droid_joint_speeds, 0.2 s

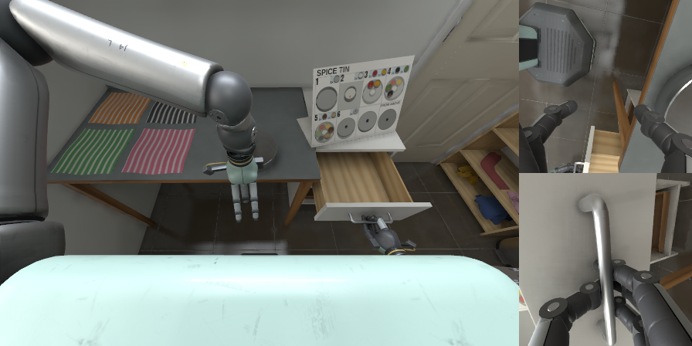R joints 23 77 -120 106 74 -15 -115, 335 -449 678, 89 0 -46, -46 0 -89, 0, tips 0 -2 141, 23 -4 144, 0 8 147, -23 -4 144. L joints 112 18 -106 127 -71 12 25, 369 43 901, -1 1 -100, 99 11 -1, 66, tips 0 43 145, 23 -102 129, 0 -41 147, -23 -102 129. Torso joints 663. Base. Head 0 58. Camera 124 -2 1375, 53 0 -85, 0 -100 0

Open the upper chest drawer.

[-0.43, 0.02, 0.38, -0.01, 0.03, 0.12, -0.05, 1.00, 0.000, 0.001, -0.005, 0.000, 0.000, 0.000, 0.000, 0.000, 0.000, 0.000, 0.000, 0.000, 0.00, 0.00, 0.00, 0.00, 0.00, 0.00, 0.00, 0.47, 0.000, 0.000, 0.000, 0.000, 0.000, 0.000, 0.000, 0.000, 0.000, 0.000, 0.000, 0.000, 0.001, 0.000, 0.000, 0.00, 0.00, 0.00]
